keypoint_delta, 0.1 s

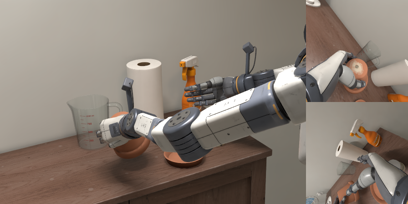R 82 540 1393, -99 8 -9, -5 42 91, 96, tips 15 -12 123, 21 106 124, 4 106 125, -13 107 122, -28 104 102. L -115 593 1286, 21 40 89, 96 -26 -11, 72, tips 15 -4 125, 21 -89 126, 4 -94 125, -13 -93 122, -27 -85 110. Camera 1534, -2 38 92, 100 5 0

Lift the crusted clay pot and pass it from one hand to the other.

R490503505512486484492495477 L497506493492463510525467513t502457492i499523498m501515499r501507500l500496499
